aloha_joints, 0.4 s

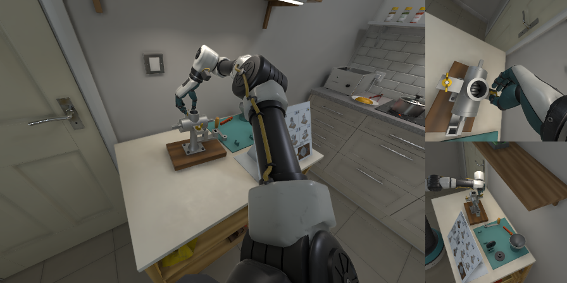R joints -44 133 42 -1 75 89, 552 -512 227, -8 -17 -98, 64 75 -18, 17, tips 15 31 124, 21 63 125, 4 63 125, -12 64 121, -28 66 109. Torso joints 260. Base. Head -52 34. Camera 101 -75 549, 45 -65 -62, -78 -62 8
[-0.774, 2.319, 0.729, -0.021, 1.304, 1.556, 0.18, 0.015, 0.031, 0.124, 0.021, 0.063, 0.125, 0.004, 0.063, 0.125, -0.012, 0.064, 0.121, -0.028, 0.066, 0.109, 0.260, 0.000, 0.000, 0.000, -0.901, 0.599]

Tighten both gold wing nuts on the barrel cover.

[-0.781, 2.306, 0.764, -0.022, 1.262, 1.544, 0.18, 0.015, 0.030, 0.124, 0.021, 0.063, 0.125, 0.004, 0.063, 0.125, -0.012, 0.064, 0.121, -0.028, 0.066, 0.109, 0.260, 0.000, 0.000, 0.000, -0.900, 0.599]
